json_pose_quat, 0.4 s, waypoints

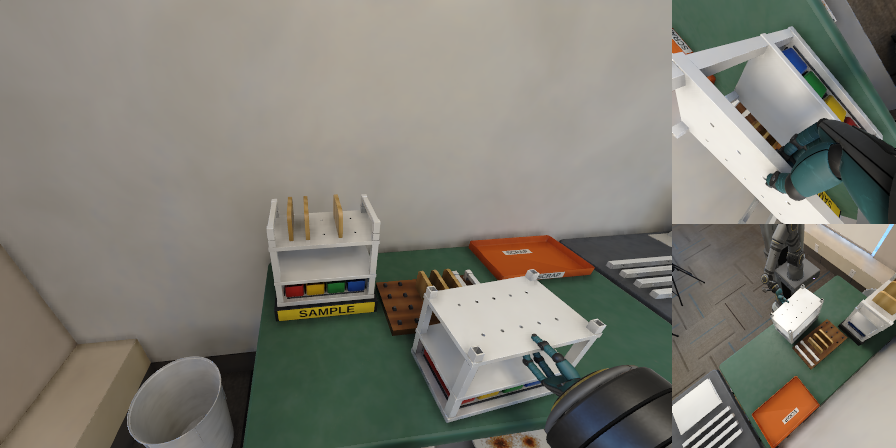R 324 -284 956, 96 9 26, 26 1 -96, 7, tips 12 29 104, 17 49 105, 3 49 104. Base. Camera 29 147 1439, 85 -10 -52, -12 -99 0
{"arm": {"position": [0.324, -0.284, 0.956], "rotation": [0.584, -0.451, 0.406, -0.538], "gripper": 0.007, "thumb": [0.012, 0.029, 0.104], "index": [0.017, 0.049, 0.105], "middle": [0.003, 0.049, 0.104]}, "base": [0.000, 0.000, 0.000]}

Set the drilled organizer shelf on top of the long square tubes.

{"arm": {"position": [0.325, -0.284, 0.954], "rotation": [0.586, -0.450, 0.404, -0.539], "gripper": 0.000, "thumb": [0.013, 0.045, 0.098], "index": [0.017, 0.041, 0.102], "middle": [0.004, 0.044, 0.102]}, "base": [0.000, 0.001, 0.000]}
